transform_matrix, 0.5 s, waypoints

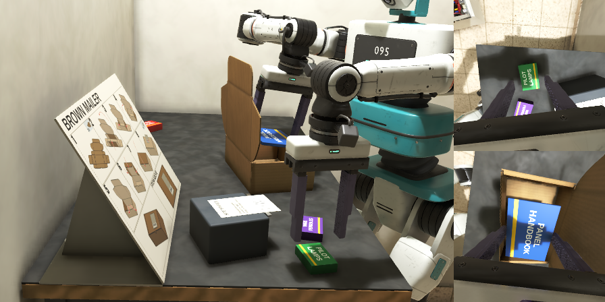R 439 -57 964, 10 -18 -98, 95 -27 14, 105. L 622 333 910, 0 0 -100, 96 -29 0, 70. Camera 1147 877 1282, -50 -81 -30, -86 51 4
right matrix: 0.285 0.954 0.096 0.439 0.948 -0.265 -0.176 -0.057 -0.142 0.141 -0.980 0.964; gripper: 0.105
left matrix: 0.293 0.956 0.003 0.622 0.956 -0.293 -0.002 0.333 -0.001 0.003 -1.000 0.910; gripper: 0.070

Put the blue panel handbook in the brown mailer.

right matrix: 0.298 0.951 0.077 0.451 0.945 -0.283 -0.164 -0.062 -0.134 0.122 -0.983 0.925; gripper: 0.100
left matrix: 0.291 0.957 0.007 0.622 0.957 -0.291 -0.007 0.332 -0.004 0.008 -1.000 0.910
